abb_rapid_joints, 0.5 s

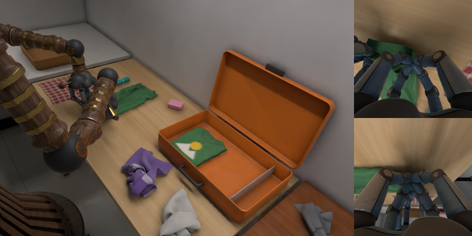R joints 55 25 -103 101 41 -76 -89, 491 64 46, -2 42 -91, -74 61 30, 7, tips 0 -14 174, 11 -2 173, 0 12 173, -14 -1 174. L joints 77 42 -119 110 42 -78 17, 483 177 36, 2 -18 -98, -87 48 -10, 6, tips 0 14 175, 14 -1 175, -2 -12 173, -7 2 171. Torso joints 500. Base. Camera 101 -931 850, 52 59 -61, 79 -61 8
T_ROB_R: MoveAbsJ [55.2,24.9,-102.6,100.7,41.1,-75.7,-88.6], vmax, fine, tool0;
T_ROB_R: g_MoveTo 7.1;
T_ROB_R: Set_thumb [0.0,-14.3,174.4];
T_ROB_R: Set_index [11.2,-2.4,172.9];
T_ROB_R: Set_middle [-0.3,12.4,173.3];
T_ROB_R: Set_ring [-13.6,-1.2,173.6];
T_ROB_L: MoveAbsJ [77.5,42.0,-119.1,109.7,42.1,-78.3,17.0], vmax, fine, tool0;
T_ROB_L: g_MoveTo 5.7;
T_ROB_L: Set_thumb [0.0,13.6,175.1];
T_ROB_L: Set_index [14.2,-1.5,174.9];
T_ROB_L: Set_middle [-1.9,-11.7,172.7];
T_ROB_L: Set_ring [-7.0,1.7,170.7];
Set_torso [500.3];
Set_base [0.0,0.0,0.0];

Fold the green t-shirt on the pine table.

T_ROB_R: MoveAbsJ [55.4,26.4,-108.3,106.8,34.1,-81.6,-81.5], vmax, fine, tool0;
T_ROB_R: g_MoveTo 0.0;
T_ROB_R: Set_thumb [0.0,-1.5,166.0];
T_ROB_R: Set_index [-8.3,-0.5,159.2];
T_ROB_R: Set_middle [0.4,-8.1,159.1];
T_ROB_R: Set_ring [7.2,-0.1,160.1];
T_ROB_L: MoveAbsJ [88.8,44.2,-126.9,116.9,43.6,-71.8,16.8], vmax, fine, tool0;
T_ROB_L: g_MoveTo 0.0;
T_ROB_L: Set_thumb [0.0,-1.1,165.8];
T_ROB_L: Set_index [-10.8,-0.5,157.9];
T_ROB_L: Set_middle [0.2,8.6,159.4];
T_ROB_L: Set_ring [7.5,-0.4,160.5];
Set_base [-0.2,0.0,0.0];
